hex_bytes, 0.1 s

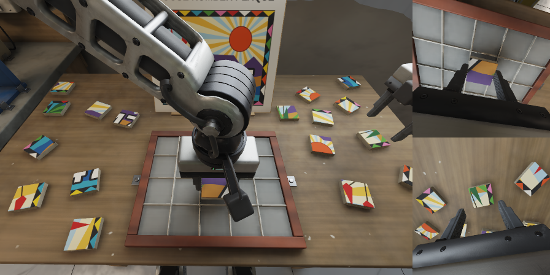R 416 322 285, 0 100 0, 19 0 -98, 66. L 17 336 145, 0 100 0, -100 0 1, 51. Base. Head -1 53. Camera 387, 0 80 61, 100 0 0

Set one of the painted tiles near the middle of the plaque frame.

81C80A86B80080080E67880780181B80080080095B800800800800800
